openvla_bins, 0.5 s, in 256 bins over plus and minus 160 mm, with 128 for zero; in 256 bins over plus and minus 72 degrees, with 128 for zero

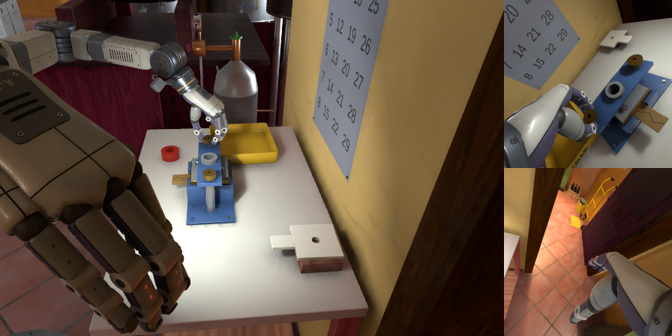R -108 64 257, -3 83 56, 92 24 -30, 96, tips 15 -12 123, 21 106 124, 4 106 125, -13 107 122, -28 104 102. L -117 -82 957, -3 83 56, -97 -17 19, 23, tips 15 -27 124, 24 -65 125, 6 -65 125, -10 -43 56, -22 -41 51. Base. Camera 598, 3 -83 -56

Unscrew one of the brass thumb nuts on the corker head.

128 128 128 128 128 128 255 128 128 128 128 128 128 128 128 128 128 128 128 128 128 128 128 128 128 131 55 79 21 129 124 126 128 130 127 128 130 127 128 128 128 128 128 128 128 128 128
